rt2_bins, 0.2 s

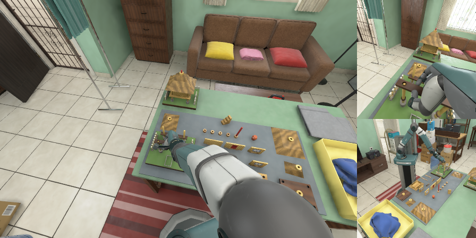R -8 563 153, -45 21 -87, 53 84 -7, 7, tips 17 32 107, 18 62 108, 6 45 63. Base. Head 72 54. Camera -37 242 803, 18 55 -81, 95 -32 0

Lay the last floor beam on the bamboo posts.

0 128 128 126 128 128 128 255 128 128 128 128 128 128 128 128 128 128 128 128 128 128
